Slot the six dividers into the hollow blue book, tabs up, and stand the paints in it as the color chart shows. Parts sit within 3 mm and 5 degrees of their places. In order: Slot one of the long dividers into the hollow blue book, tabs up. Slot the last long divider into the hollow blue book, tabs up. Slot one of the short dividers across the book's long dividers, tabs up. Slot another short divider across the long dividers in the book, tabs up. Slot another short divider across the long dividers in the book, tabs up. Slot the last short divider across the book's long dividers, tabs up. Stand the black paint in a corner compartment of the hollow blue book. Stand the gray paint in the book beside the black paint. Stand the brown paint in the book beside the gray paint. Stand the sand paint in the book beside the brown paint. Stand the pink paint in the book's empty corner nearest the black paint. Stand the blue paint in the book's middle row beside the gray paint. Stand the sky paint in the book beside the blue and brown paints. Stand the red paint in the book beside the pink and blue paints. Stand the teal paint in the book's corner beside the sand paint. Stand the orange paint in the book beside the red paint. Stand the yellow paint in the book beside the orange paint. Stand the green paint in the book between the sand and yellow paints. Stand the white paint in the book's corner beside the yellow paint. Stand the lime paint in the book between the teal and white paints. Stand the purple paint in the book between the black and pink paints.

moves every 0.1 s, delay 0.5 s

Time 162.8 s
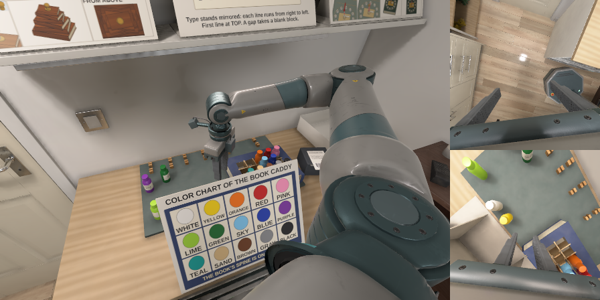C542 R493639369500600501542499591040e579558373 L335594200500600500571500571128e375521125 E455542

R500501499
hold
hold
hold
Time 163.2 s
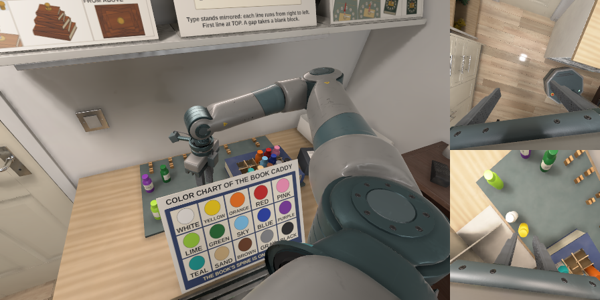C542 R482643358501600500542499591040e564561378 L335594200500600500571500571128e375521125 E455542

R501499499
R501503499
R502509500
R502517501
R502523501e496508500
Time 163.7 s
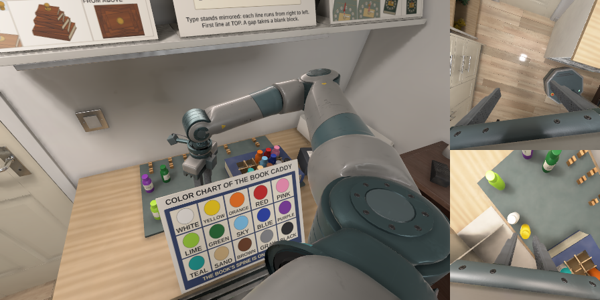C542 R481644358500600500542500591040e562562378 L335594200500600500571500571128e375521125 E455542

R501523500e495509500
R501519499e496507500
R501512499e498506500
R501506499500500501500e499502500
hold
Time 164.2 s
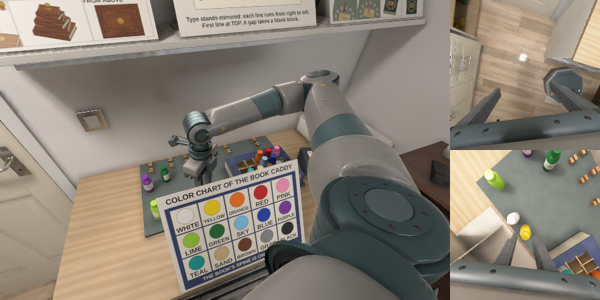C542 R481646358500600500542500591040e562563378 L335594200500600500571500571128e375521125 E455542

R501499500
R501499500500500500460
R501499500
hold
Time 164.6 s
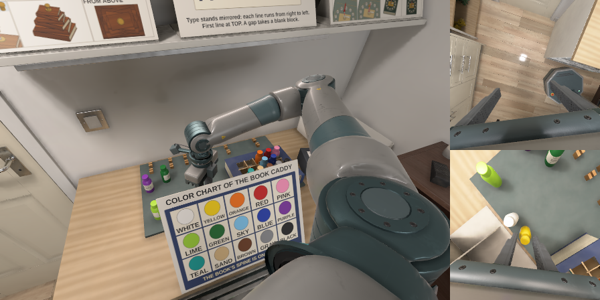C542 R481654358500600500542500591040e562566378 L335594200500600500571500571128e375521125 E455542

hold
R501494500
R502486501
R508475507
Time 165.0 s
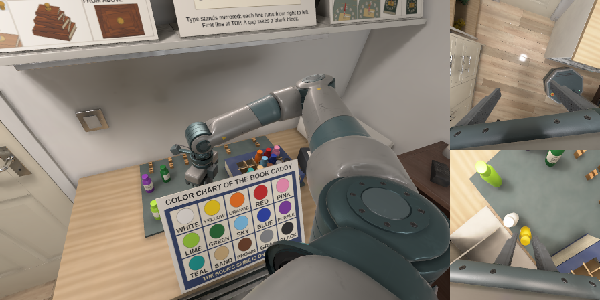C542 R481654358500600500542500591028e562566378 L335594200500600500571500571128e375521125 E455542

R517466516
R528464527
R537469535
R543477541
R545483544
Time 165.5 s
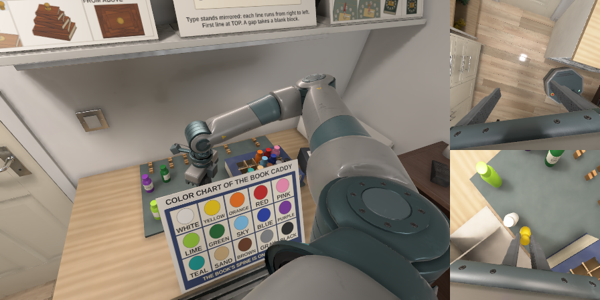C542 R481653358500600500542500591023e562565378 L335594200500600500571500571128e375521125 E455542

R545485545
R545486545
R545486544
R546486544
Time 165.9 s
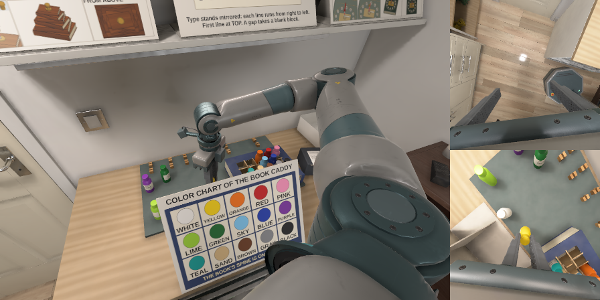C542 R489641366499600500542500591023e573560376 L335594200500600500571500571128e375521125 E455542

R545488544
R544489544
R538496537
R528506526
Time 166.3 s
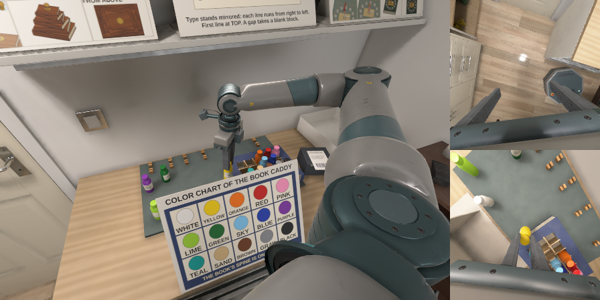C542 R504636381499600499542501591023e588557369 L335594200500600500571500571128e375521125 E455542

R516510514
R507508506
hold
hold
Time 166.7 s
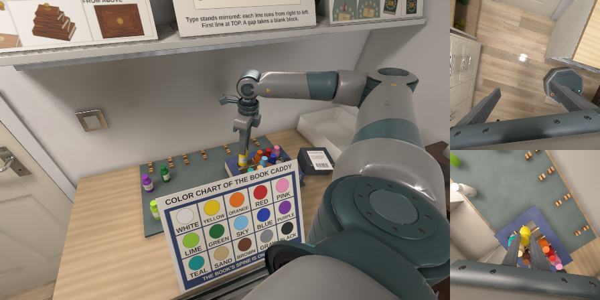C542 R519632396499600499542501591023e597556364 L335594200500600500571500571128e374521125 E455542

hold
R500504498
R500511498
R500519498
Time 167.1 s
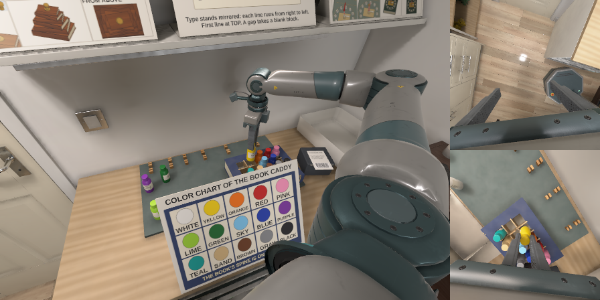C542 R526634403500600500542501591023e600556362 L335594200500600500571500571128e374521125 E455542

R501525499
R501527499e496502504
R501526499e495501504
R500519499
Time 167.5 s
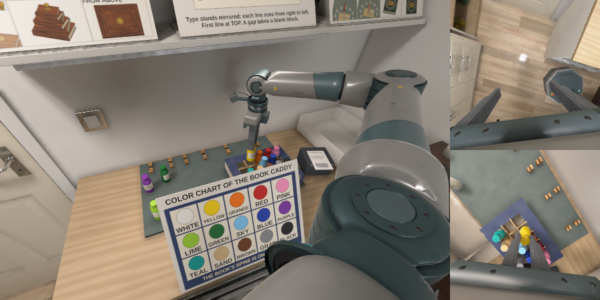C542 R526635404500600500542500591023e600557362 L335594200500600500571500571128e374521125 E455542

R501513499501500500517
hold
hold
hold
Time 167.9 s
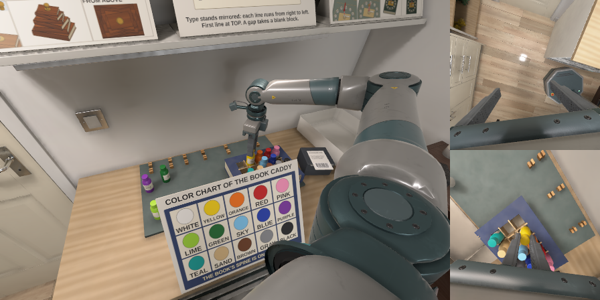C542 R526644403500600500542500591023e599558362 L335594200500600500571500571128e374521125 E455542

R500498499
R500489499
R498478499
R489464498
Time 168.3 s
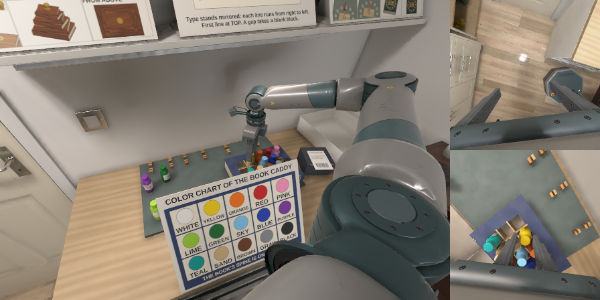C542 R526649403500600500542500591040e598558363 L335594200500600500571500571128e374521125 E455542

R477457496
R458462493
R444476491
R435490490
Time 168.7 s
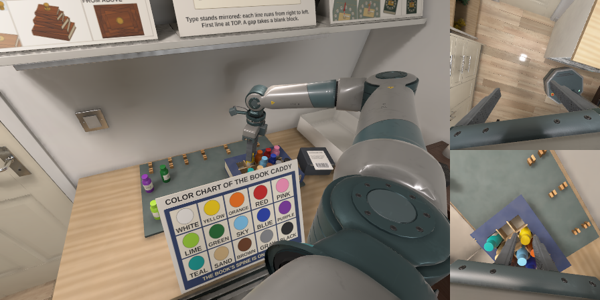C542 R526647403500600501542500591040e598558363 L335594200500600500571500571128e374521125 E455542

R433499490
R433503489e441501525
R433505489e440500522
R433504489
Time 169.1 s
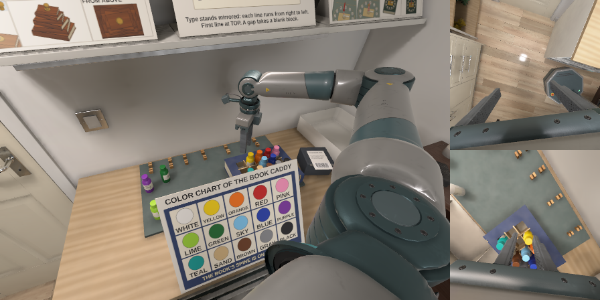C542 R517634402499600501542500591040e595556365 L334594200500600500571500571128e374521125 E455542

R432504489
R432505489
R432505489
R432505490
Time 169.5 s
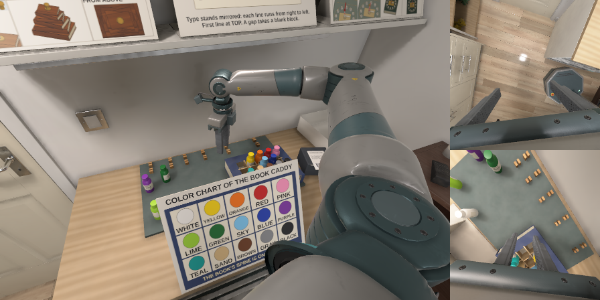C542 R494634399500600500542500591040e578557374 L335594200500600500571500571128e375521125 E455542

R432504490e434504502
R433506490e432503499
R438508490
R452514492
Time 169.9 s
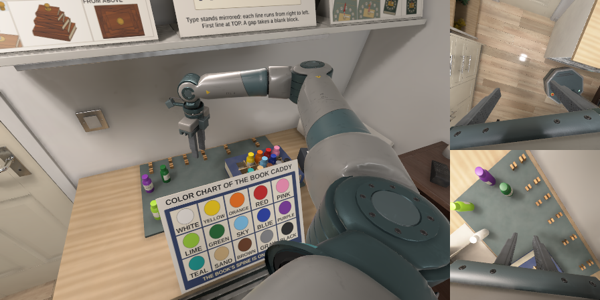C542 R470636395501600500542500591040e556558380 L335594200500600500571500571128e375521125 E455542

R469516495
R487514498
R497508500
hold
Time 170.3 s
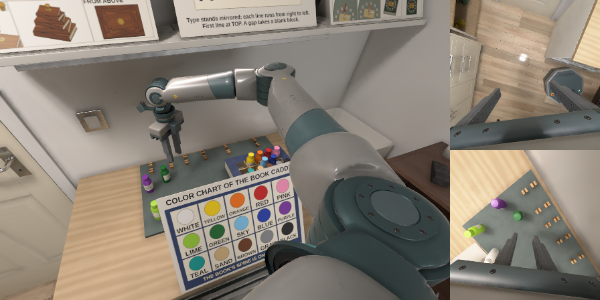C542 R447638392500600500542500591040e534559381 L335594200500600500571500571128e375520124 E455542

hold
hold
hold
R501499500
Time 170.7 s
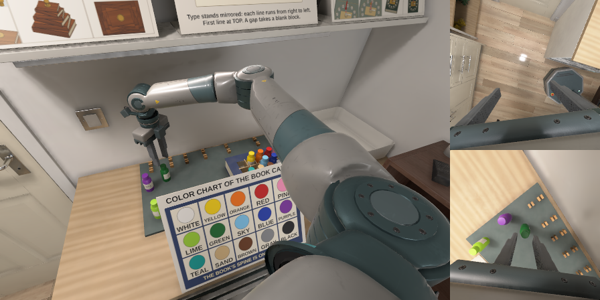C542 R436642391501600500542499591040e520560380 L335593200500600500571500571128e376520124 E455542

hold
R503498501
hold
hold
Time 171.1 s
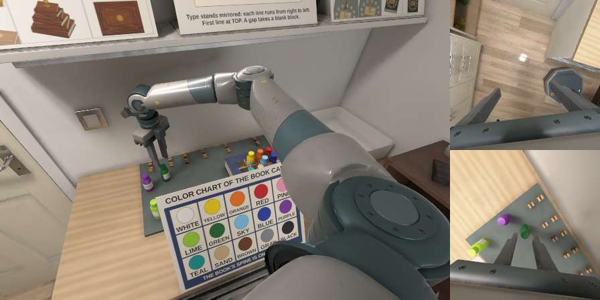C542 R436642391500600501542499591040e520561380 L335593200500600500571500571128e375520124 E455542

hold
hold
R501507499
R501515499
R501523499499500500500
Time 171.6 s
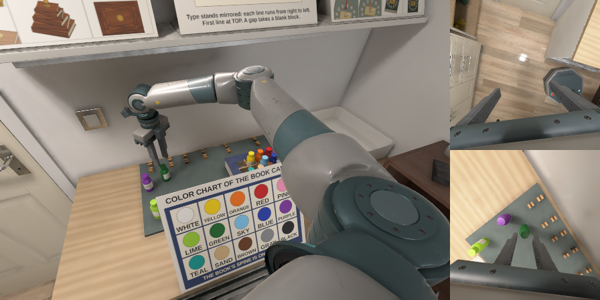C542 R436642391500600501542499591040e520561380 L335593200500600500571500571128e375520124 E455542

R501525500
R501521500
R501516500
R501508500
hold
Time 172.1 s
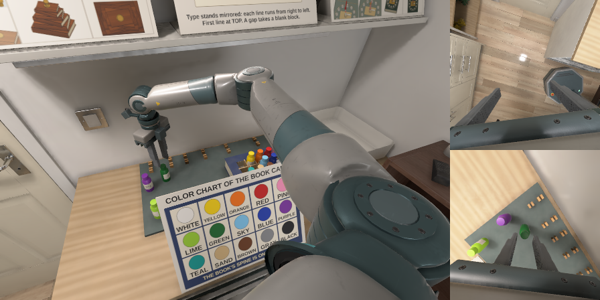C542 R436644391500600500542500591040e520562380 L335593200500600500571500571128e375520125 E455542

hold
R502499500500500501460
hold
hold
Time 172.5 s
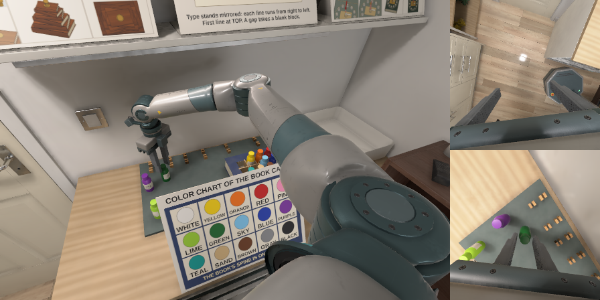C542 R436652391500600500542500591040e519566379 L335593200500600500571500571128e375520124 E455542

hold
R502498500
R509494500
R518488500
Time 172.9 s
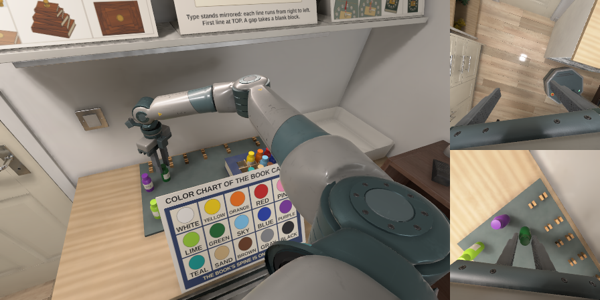C542 R436653391500600500542500591023e519566379 L335593200500600500571500571128e375520124 E455542

R536482501
R551477501500500500500
R562475502
R566474502
R567475502
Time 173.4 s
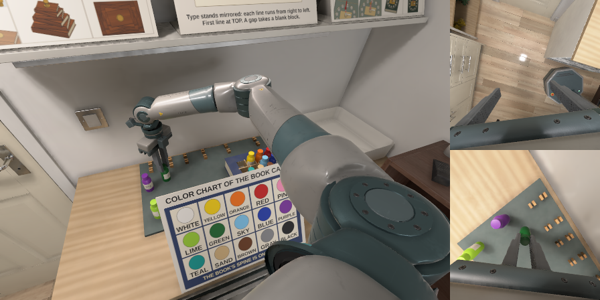C542 R437652391499600500542500591022e520566379 L335593200500600500571500571128e376520124 E455542

R567474502
R567474502e561485491 Le499498502
R567475502
R567475502
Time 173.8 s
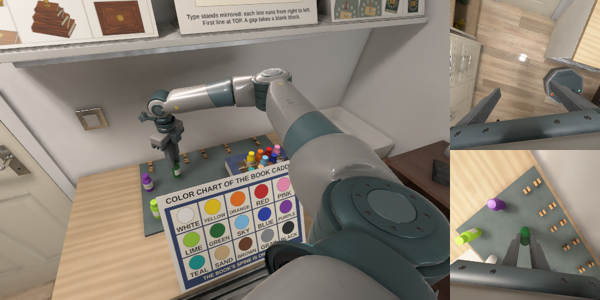C542 R451646391499600501542500591022e536562381 L335593200500600500571500571128e376520124 E455542

R567475502
R567474502
R567475502
R567474502
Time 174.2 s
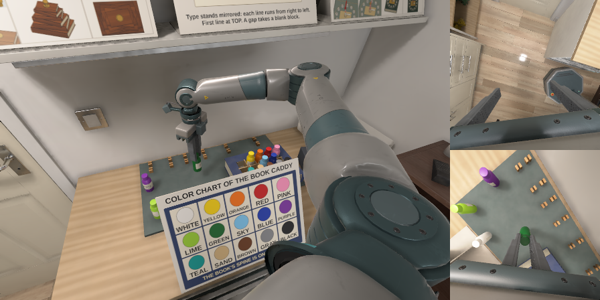C542 R473637392499600501542500591022e558558379 L335593200500600500571500571128e375520124 E455542

R566475502
R564480501
R559489501
R544510500
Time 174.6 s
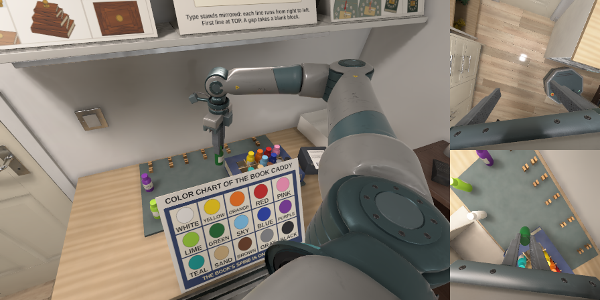C542 R496629393499600500542500591022e579555373 L335593200500600500571500571128e375520125 E455542

R527530500
R511539500
R503535500
R501522500
